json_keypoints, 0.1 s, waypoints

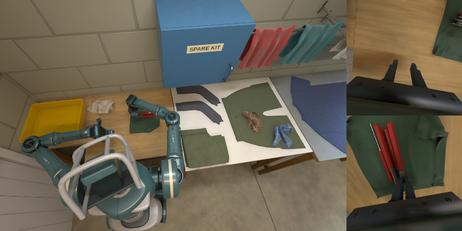R 532 -4 46, 0 1 -100, -100 -1 0, 7. L 364 167 93, 26 1 -97, 1 -100 -1, 34. Base. Camera -56 -201 1080, 49 -6 -87, -9 -100 2
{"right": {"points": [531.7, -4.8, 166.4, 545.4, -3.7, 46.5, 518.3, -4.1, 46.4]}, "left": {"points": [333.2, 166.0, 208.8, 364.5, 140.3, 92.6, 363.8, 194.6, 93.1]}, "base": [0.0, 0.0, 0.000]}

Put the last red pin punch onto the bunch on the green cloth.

{"right": {"points": [544.4, -7.9, 153.5, 554.8, -7.1, 33.6, 534.6, -7.4, 33.5]}, "left": {"points": [333.0, 166.0, 208.1, 364.3, 140.2, 91.9, 363.6, 194.5, 92.3]}, "base": [0.4, 0.0, 0.000]}
